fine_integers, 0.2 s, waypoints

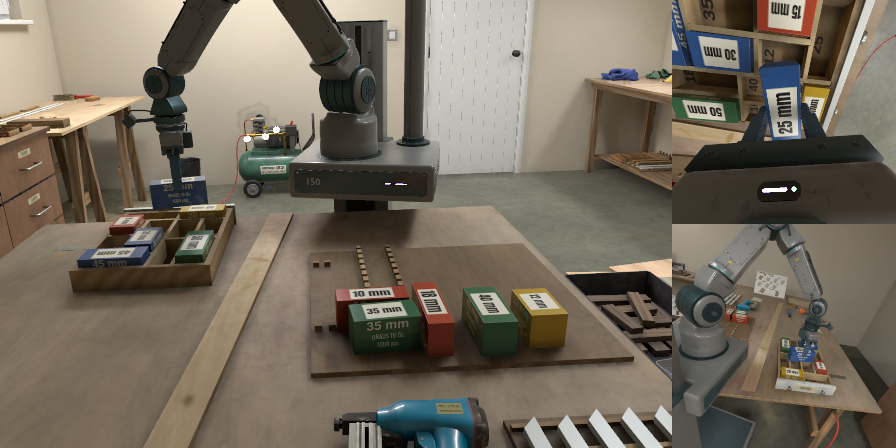R 274 -366 153, 0 1 -100, -90 -44 0, 45. Base. Camera 1426 271 485, -92 -21 -34, -21 98 -3
27444,-36552,15324,-26612,16609,117,4548,0,0,0

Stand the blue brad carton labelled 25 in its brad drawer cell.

25454,-41852,15213,-25884,17770,-13,3540,-3,0,-1
